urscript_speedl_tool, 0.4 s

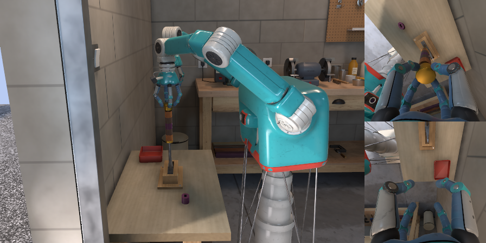R -43 230 1450, 1 100 0, -69 0 73, 60, tips 0 -37 123, 36 0 123, 0 36 123, -36 0 123. L -58 274 1223, 1 100 0, -97 1 -23, 33, tips 0 24 123, 23 0 123, 0 -22 122, -23 0 123. Base. Camera 604, 0 27 96, 100 2 0

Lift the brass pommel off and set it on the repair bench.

speedl(in_tool([0.000, 0.000, 0.000, 0.00, 0.00, 0.00]), a=5) # right
rq_move(133) # right
set_thumb([0.000, 0.000, 0.000]) # right
set_index([0.000, 0.000, 0.000]) # right
set_middle([0.000, 0.000, 0.000]) # right
set_ring([0.000, 0.000, 0.000]) # right
speedl(in_tool([-0.001, 0.000, 0.000, 0.00, 0.00, -2.25]), a=5) # left
rq_move(218) # left
set_thumb([0.000, 0.000, 0.000]) # left
set_index([0.000, 0.000, 0.000]) # left
set_middle([0.000, 0.000, 0.000]) # left
set_ring([0.000, 0.000, 0.000]) # left
set_base([0.000, 0.000, 0.000])
